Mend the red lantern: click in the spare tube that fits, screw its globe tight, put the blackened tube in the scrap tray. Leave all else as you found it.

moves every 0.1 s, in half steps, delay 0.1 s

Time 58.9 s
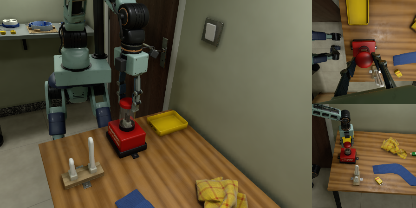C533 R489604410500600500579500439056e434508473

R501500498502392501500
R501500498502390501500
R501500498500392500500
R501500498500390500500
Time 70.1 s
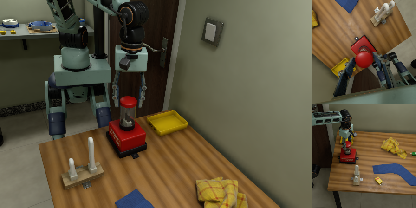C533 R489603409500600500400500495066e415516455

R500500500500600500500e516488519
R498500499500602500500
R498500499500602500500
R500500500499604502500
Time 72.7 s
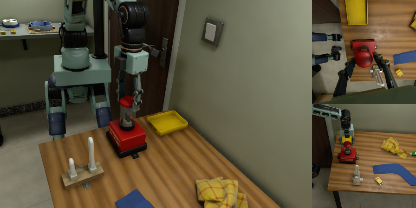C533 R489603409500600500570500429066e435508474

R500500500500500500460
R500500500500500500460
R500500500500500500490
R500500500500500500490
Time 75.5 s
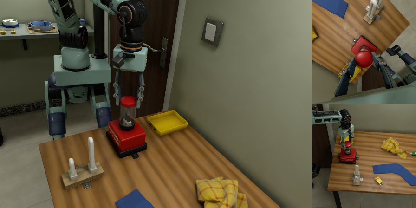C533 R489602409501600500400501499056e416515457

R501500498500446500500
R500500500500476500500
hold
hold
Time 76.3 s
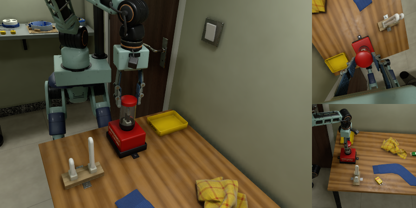C533 R489600409500600500409500458056e414517455

R500424500502562501500e513482525
R497416500502580501500e516480527
R488420495500590500500e515478531
R471452485499594502500
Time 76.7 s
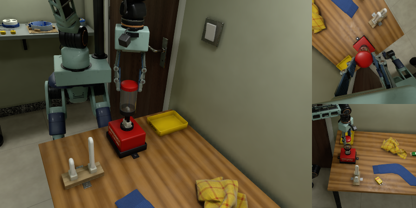C533 R488585409500600500400500497056e416513460

R448490474499596502500
R433522464500594500500
R425538462500594500500
R428550464500594500500
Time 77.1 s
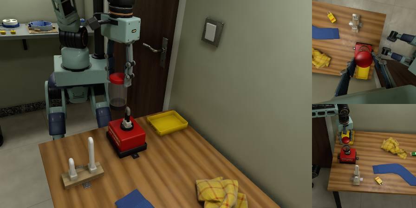C533 R479580404500600500422500563056e415509466

R437556469500594500500
R453566475499592502500
R467576483499594502500
R482584490499592502500
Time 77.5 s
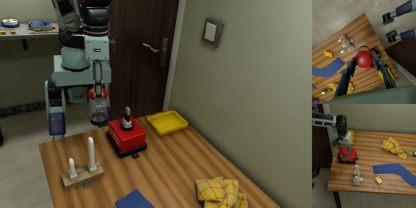C533 R465593397500600500483500599056e413508467

R491590495500592500500e509512481
R497584500500580500500
R499572502500568500500
R502556501499548502500
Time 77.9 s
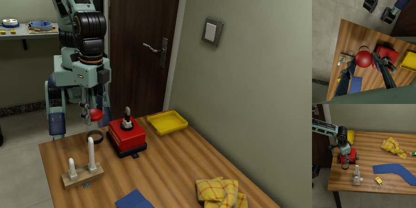C533 R462612396500600500548500588056e415511463

R500544500499528502500
R500534500
R500528500498502499500
R500516500
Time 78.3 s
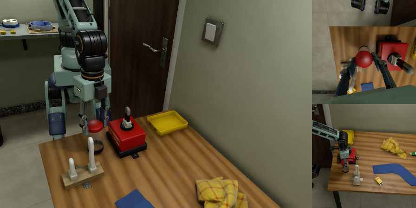C533 R462622396499600500568500574056e418513460

hold
hold
hold
R500502500501500498520
hold
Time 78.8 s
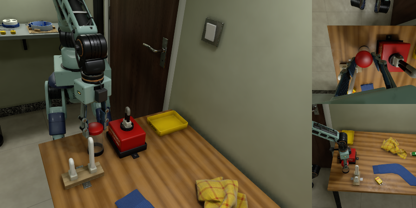C533 R462624396500600499568501574056e418513460

hold
R500498500
hold
hold
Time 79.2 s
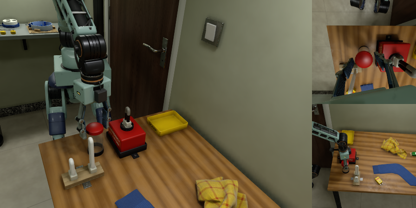C533 R462625396500600500568500574076e417513460

R500486500500510500500
R500462500500526500500
R506442502505546497500
R515432507512566489500
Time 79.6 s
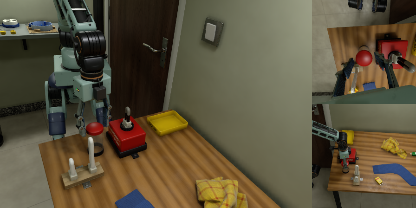C533 R462621396500600500574500567076e418512462

R522436511520574480500
R527446515527572475500
R532456515534570476500
R534464516538568477500
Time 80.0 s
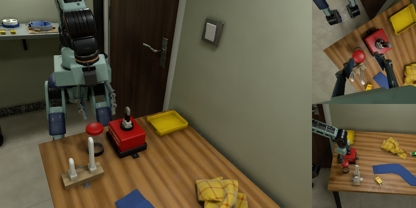C533 R467607398516598510596483520076e416510465

R534472516541566480500
R533476517545564481500e480514477
R537484519550560485500
R537490519553558488500
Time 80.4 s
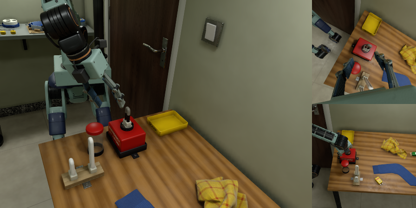C533 R474600402540588525588471463076e413512461

R540498518554554489500
R535504517550546491500
R529508515542534494500
R521506513532524496500
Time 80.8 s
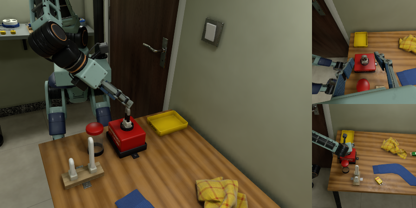C533 R482599406559572537563488424076e411516456

R512504508520514499500
R506502502
hold
hold
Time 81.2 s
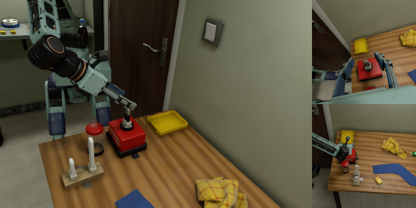C533 R485600407565564541553500415076e411518453

hold
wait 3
R497520500500500500469
R497542500
R498560499
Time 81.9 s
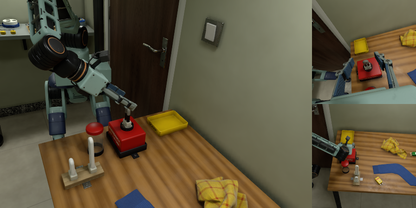C533 R485601407565565541554500416076e411519453

R498568499
R498564499501502498500
R500552500
R500540500
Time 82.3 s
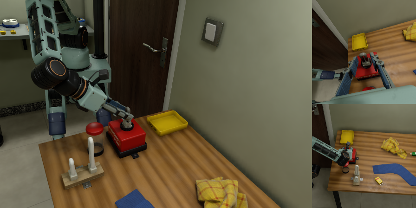C533 R485615407565564541553500415045e410524447

R500528500
R498514499
R500504500
hold
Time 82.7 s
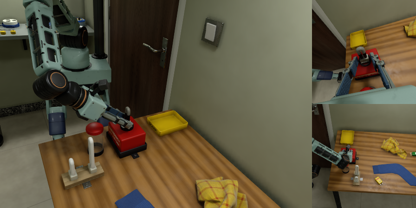C533 R485622407565564541553500415045e410527445

hold
R500500500500500500460
R500500500500500500460
R500500500500500500460
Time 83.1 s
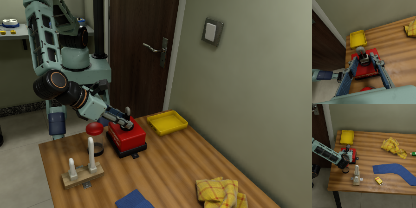C533 R485622407565564541553500415042e410527445

R498500499500500500468
hold
hold
R498498499
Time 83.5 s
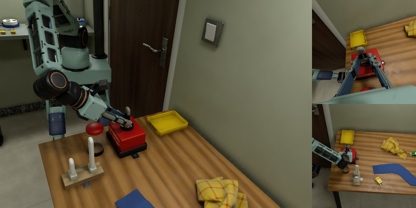C533 R485622407565564541553500415031e410527445

R498492499
R498484499
R500474500
R500476500
R500486500
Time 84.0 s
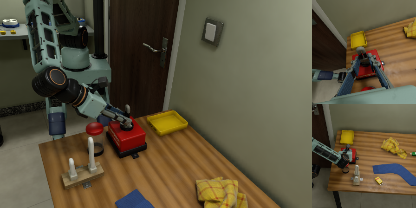C533 R485619407565564541553500415031e410525446

hold
hold
R505480494495498506500
R513462485485498514500
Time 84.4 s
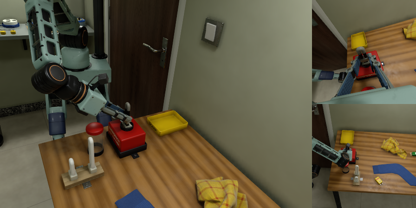C533 R485617407565564541553500415031e410525447

R525470471474496527500
R532492459466496537500
R538504453463496542500
R536508452459496544500
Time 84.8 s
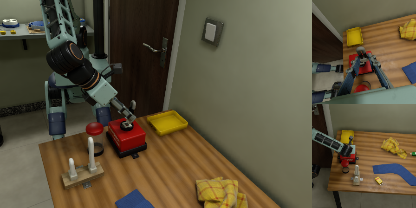C533 R489612401551580530556496417031e420519453

R534514455459494544500
R532520456462494544500
R529530457461494545500
R528536458461494545500
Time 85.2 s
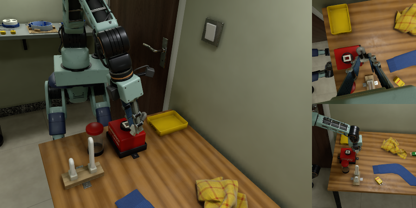C533 R497614391520598506561492421031e437519457

R527538463462494547500
R527542463464494548500
R527546463465492549500
R526548464467492548500
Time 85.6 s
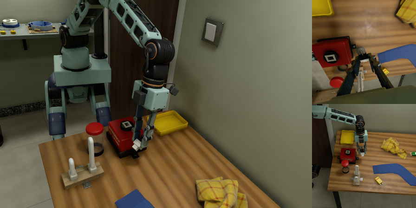C533 R503622383486597480567494426031e458528461

R519558472473494537500
R513570482481496526500e554578502
R503568490488498514500
R500554497
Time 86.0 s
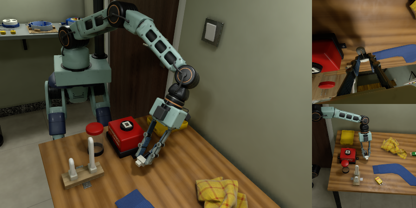C533 R508634377462584461571500430031e476547463

R497536500
R499530502
R500520500
R500506500
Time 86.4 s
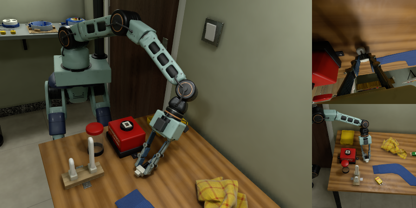C533 R508644377460582459571499430031e478552462

hold
hold
R500500500500500500513
hold
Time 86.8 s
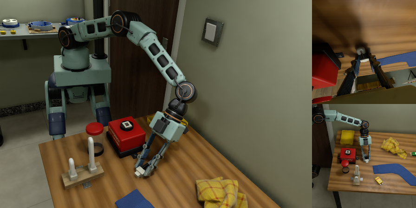C533 R508645377460582459571499430031e478553462

hold
hold
R503486503
R505460507
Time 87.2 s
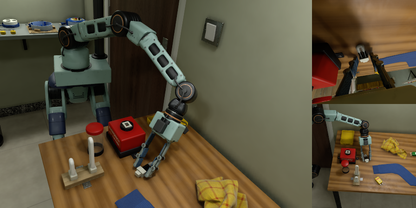C533 R508644377460582459571499430044e478553462

R499430507507494501500
R487408502516482503500
R468402494524472502500
R451404487531462501500
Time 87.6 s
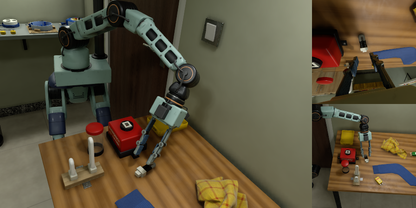C533 R506628377463585461578505437044e474544463

R441408483534454500500
R439410482535452499500
R436418479534450497500
R426428476532446496500
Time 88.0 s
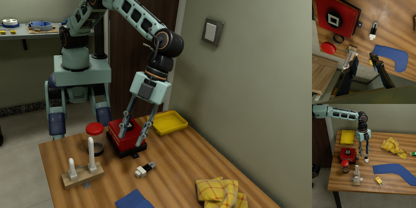C533 R494608374475593473594517470044e458530460

R413442475531444495500
R406460474531444492500
R399476474529442491500
R394492472525444490500
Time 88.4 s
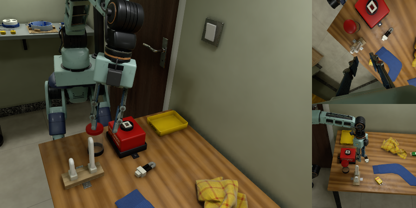C533 R474597368489599487598513515044e440524454

R403514475520450489500
R418544479518458489500
R444568486511470491500
R474580493e472514481
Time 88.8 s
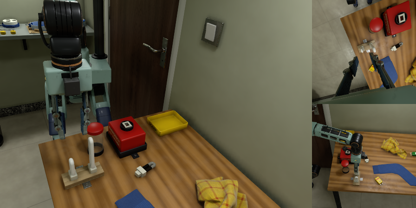C533 R454602363499600500587501549044e425527447

R497572500500496500500
R503558500
R500536500
R500514500
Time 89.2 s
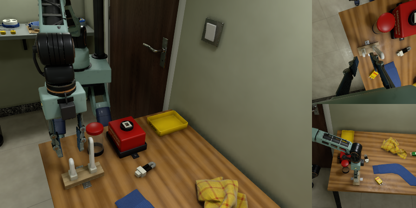C533 R453617363500600501585499552044e422530443

hold
hold
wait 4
R500522497500500500488
R501546493
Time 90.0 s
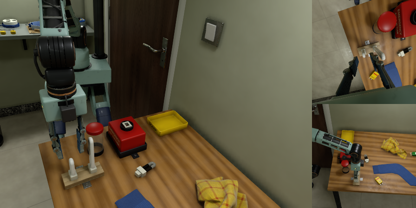C533 R453617363500600500585500552044e422530443

R501566493
R500572497
R499564502
R499552502
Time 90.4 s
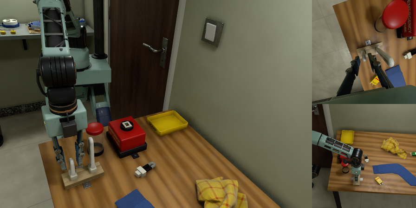C533 R453630362500600500585500552032e422535440

R500542500
R500534500
R500518500
hold
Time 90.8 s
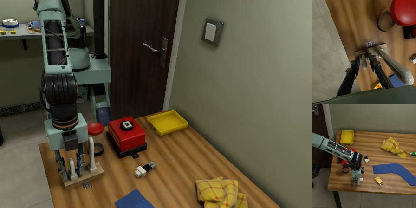C533 R453640362500600500585500552032e423538438

hold
R500500500500500500468
hold
hold
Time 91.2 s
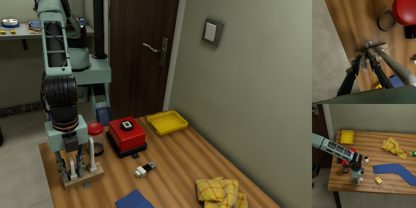C533 R453641362500600500585500552026e423538438

hold
hold
hold
R500494500
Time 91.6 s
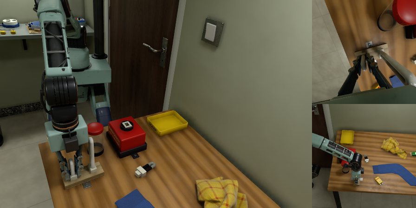C533 R453641362500600500585500552019e423538438

R500474500
R500450500
R500428500
R500412500
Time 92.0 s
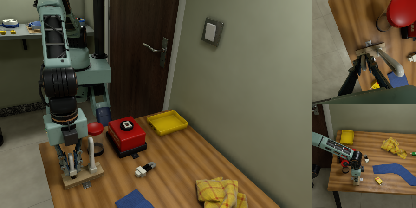C533 R453633362500600500585500552019e422536439

R500400500
R502392501502498501500
R505390504
R509394511
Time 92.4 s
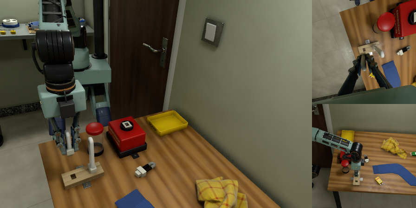C533 R453611362500600500585500553019e422530443

R527416536
R547446562
R560472581
R565492587
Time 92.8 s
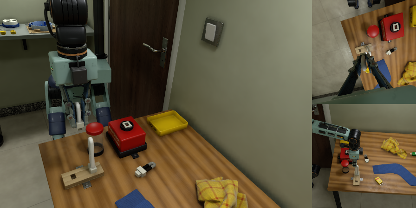C533 R460595372500600500585500553019e424522450

R568500590
R566500586500500500500
R566500589e508470546
R566502589
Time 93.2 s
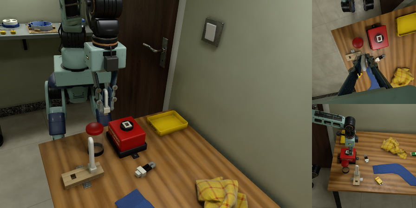C533 R475595391500600500585501553019e428512463

R561514582
R557534575
R536560550
R514578520
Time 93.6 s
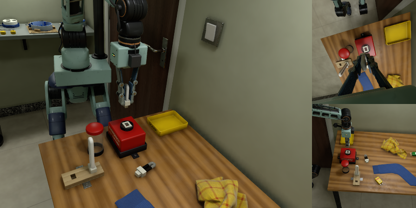C533 R488600408499600500585501553019e430508471

R503574503
R500554500
R498538499
R498528499
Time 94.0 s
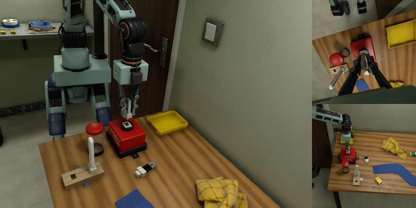C533 R489614410500600500585500553019e432510468

R500514500
hold
hold
hold
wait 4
